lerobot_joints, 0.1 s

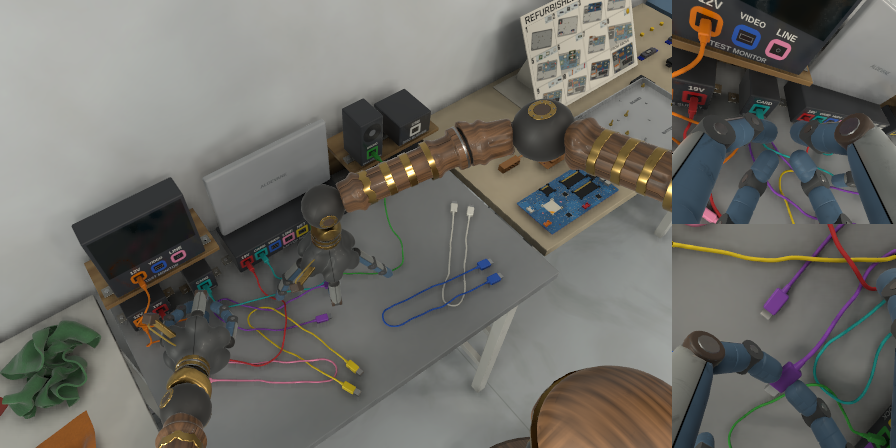R joints -3 81 -102 68 86 -76 95, 686 193 64, 0 0 -100, 92 -39 0, 12, tips 0 -16 162, 117 0 177, 0 15 161, -130 0 171. L joints 84 86 -119 103 27 3 -142, 747 462 149, 81 -40 -43, 29 -36 88, 24, tips 0 22 179, 22 0 179, 0 -22 179, -22 0 179. Torso joints 351. Base. Camera 87 520 1184, 52 -31 -80, -56 -83 -5
{"right_j1.pos": -3.0, "right_j2.pos": 81.2, "right_j3.pos": -101.6, "right_j4.pos": 67.9, "right_j5.pos": 85.6, "right_j6.pos": -75.9, "right_j7.pos": 95.2, "right_grip.pos": 6, "right_thumb_x.pos": 0.0, "right_thumb_y.pos": -16.2, "right_thumb_z.pos": 161.8, "right_index_x.pos": 116.6, "right_index_y.pos": 0.1, "right_index_z.pos": 176.6, "right_middle_x.pos": 0.1, "right_middle_y.pos": 15.4, "right_middle_z.pos": 161.4, "right_ring_x.pos": -129.8, "right_ring_y.pos": 0.2, "right_ring_z.pos": 170.6, "left_j1.pos": 83.6, "left_j2.pos": 85.6, "left_j3.pos": -119.5, "left_j4.pos": 103.0, "left_j5.pos": 27.0, "left_j6.pos": 3.0, "left_j7.pos": -141.9, "left_grip.pos": 12, "left_thumb_x.pos": 0.0, "left_thumb_y.pos": 22.1, "left_thumb_z.pos": 178.8, "left_index_x.pos": 22.4, "left_index_y.pos": -0.2, "left_index_z.pos": 179.1, "left_middle_x.pos": -0.3, "left_middle_y.pos": -21.7, "left_middle_z.pos": 178.8, "left_ring_x.pos": -21.8, "left_ring_y.pos": 0.0, "left_ring_z.pos": 178.7, "t1.pos": 351.2, "forward.pos": 0.0, "left.pos": 0.0, "turn_left.pos": 0.0}

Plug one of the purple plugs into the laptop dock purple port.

{"right_j1.pos": -2.1, "right_j2.pos": 82.1, "right_j3.pos": -100.9, "right_j4.pos": 69.5, "right_j5.pos": 85.9, "right_j6.pos": -77.0, "right_j7.pos": 94.0, "right_grip.pos": 0, "right_thumb_x.pos": 0.0, "right_thumb_y.pos": -8.8, "right_thumb_z.pos": 156.3, "right_index_x.pos": 116.3, "right_index_y.pos": 0.1, "right_index_z.pos": 176.8, "right_middle_x.pos": 0.1, "right_middle_y.pos": 3.4, "right_middle_z.pos": 152.9, "right_ring_x.pos": -130.1, "right_ring_y.pos": 0.2, "right_ring_z.pos": 170.3, "left_j1.pos": 83.6, "left_j2.pos": 85.6, "left_j3.pos": -119.5, "left_j4.pos": 103.1, "left_j5.pos": 27.1, "left_j6.pos": 2.9, "left_j7.pos": -141.9, "left_grip.pos": 12, "left_thumb_x.pos": 0.0, "left_thumb_y.pos": 22.1, "left_thumb_z.pos": 178.8, "left_index_x.pos": 22.5, "left_index_y.pos": -0.2, "left_index_z.pos": 178.4, "left_middle_x.pos": -0.3, "left_middle_y.pos": -21.8, "left_middle_z.pos": 178.4, "left_ring_x.pos": -21.8, "left_ring_y.pos": 0.0, "left_ring_z.pos": 178.2, "t1.pos": 351.3, "forward.pos": 0.0, "left.pos": 0.0, "turn_left.pos": 0.0}
